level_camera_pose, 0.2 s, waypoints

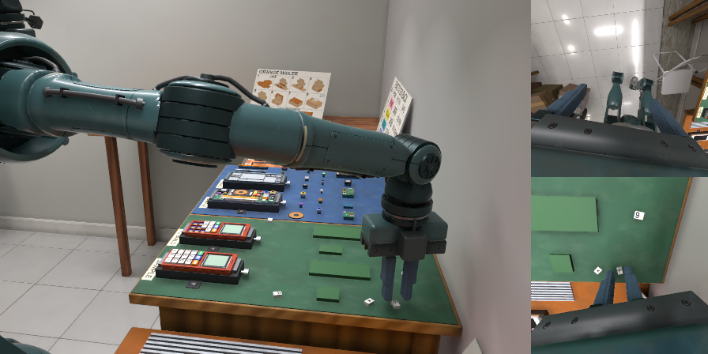R 199 400 592, 0 100 -1, 100 0 9, 19. L -560 159 1051, 0 100 0, 88 0 -47, 110. Base. Camera 428, 0 34 94, 100 0 0
R550600398500600499600500509019 L360540513500600500588500453110 B500500500

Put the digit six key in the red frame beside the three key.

R550601398500600499600500510019
